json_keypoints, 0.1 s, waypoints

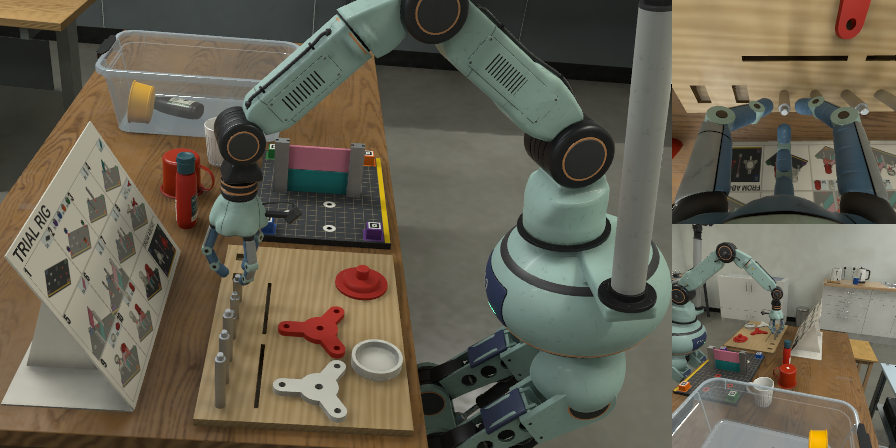R 515 125 79, -1 1 -100, 50 87 0, 30, tips 0 -23 147, 20 12 146, -20 12 146. Base. Camera 416 1236 862, -5 -85 -52, -100 0 8
{"arm": {"points": [516.5, 123.9, 198.6, 502.9, 103.1, 78.5, 528.0, 146.3, 78.6], "thumb": [0.0, -22.9, 146.6], "index": [19.6, 11.8, 146.4], "middle": [-20.0, 11.8, 146.1]}, "base": [0.0, 0.0, 0.000]}

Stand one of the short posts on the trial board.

{"arm": {"points": [516.4, 123.9, 178.3, 503.6, 103.2, 58.1, 528.6, 146.8, 58.5], "thumb": [0.0, -23.4, 146.6], "index": [19.6, 12.2, 146.4], "middle": [-19.3, 11.0, 146.2]}, "base": [0.7, 0.3, 0.000]}
